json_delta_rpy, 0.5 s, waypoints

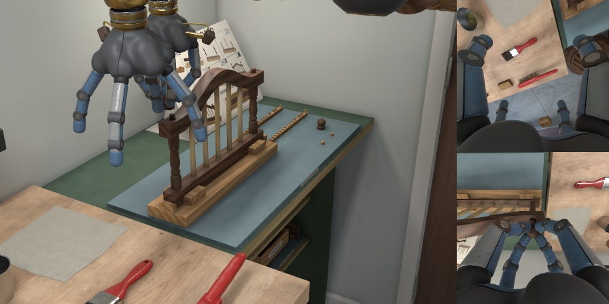R 772 119 309, 0 0 -100, 91 42 0, 20, tips 0 -19 178, 20 0 178, 0 20 178, -20 0 178. L 746 382 350, 0 0 -100, 0 -100 0, 195, tips 0 110 179, 110 0 179, 0 -110 179, -110 0 179. Base. Camera 399 1294 777, 18 -88 -44, -98 -20 -1

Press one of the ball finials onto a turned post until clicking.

{"right": {"position": {"x": -6.6, "y": 1.8, "z": -22.4}, "rotation": {"roll": -0.1, "pitch": -0.1, "yaw": 0.0}, "grip": 0.02, "thumb": {"thumb_x": 0.0, "thumb_y": 17.6, "thumb_z": -10.8}, "index": {"index_x": -27.9, "index_y": 2.0, "index_z": -18.0}, "middle": {"middle_x": -2.5, "middle_y": -27.1, "middle_z": -17.0}, "ring": {"ring_x": 27.2, "ring_y": -1.6, "ring_z": -17.1}}, "left": {"position": {"x": -0.3, "y": 0.4, "z": 0.1}, "rotation": {"roll": 0.1, "pitch": 0.0, "yaw": 0.0}}, "base": {"forward": 0.0, "left": 0.1, "turn_left": 0.0}}
